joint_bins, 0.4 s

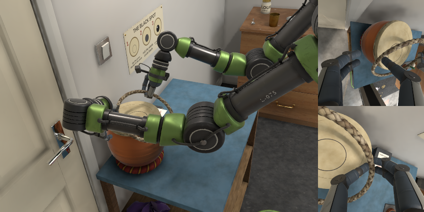R joints -17 29 85 24 -95 77, 691 -21 1023, 52 -11 -85, 38 -86 34, 5, tips 0 -11 142, 12 11 144, -12 12 145. L joints 15 40 60 66 -104 86, 703 224 1033, 13 -41 -90, -6 -91 41, 46, tips 0 32 145, 12 -31 147, -12 -31 147. Torso joints 704. Base. Camera 165 861 1684, 39 -72 -58, -90 -42 -8

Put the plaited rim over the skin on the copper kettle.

137 150 95 144 124 169 0 128 128 128 128 128 127 128 128 127 128 129 128 128 128 127 93 128 128 128 128 128 128 128 128 128 128 128 128 128
